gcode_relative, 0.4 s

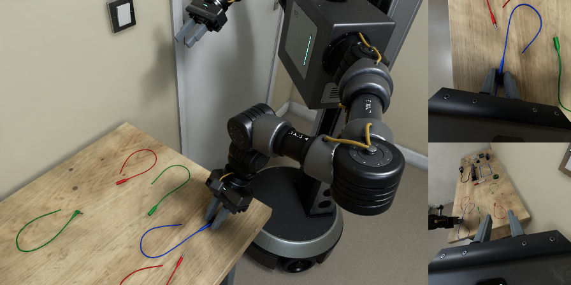R 496 67 305, 69 53 -50, 61 -79 0, 34. L 463 466 17, 42 24 -87, 49 -87 0, 20. Camera 531 904 698, -11 -72 -68, -99 13 2

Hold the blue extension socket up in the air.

T2 G91 G1 X0.3 Y0.1 Z-3.0
